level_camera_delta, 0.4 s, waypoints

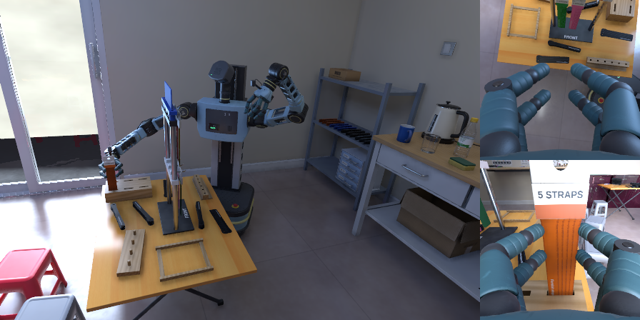R -607 684 1300, 34 4 -94, -94 0 -34, 35, tips 18 -25 130, 19 27 131, -19 26 131, -19 -25 131. L 72 331 1265, -49 84 -24, -45 0 90, 22, tips 19 19 131, 19 -19 131, -19 -20 131, -19 19 130. Base. Camera 1303, 3 40 91, 100 -6 0

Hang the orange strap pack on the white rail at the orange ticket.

R508442499500499500485t500524490i500463482m500462482r500536483 L500500500500499500501t500500500i500499500m500500500r500500500 B500500500
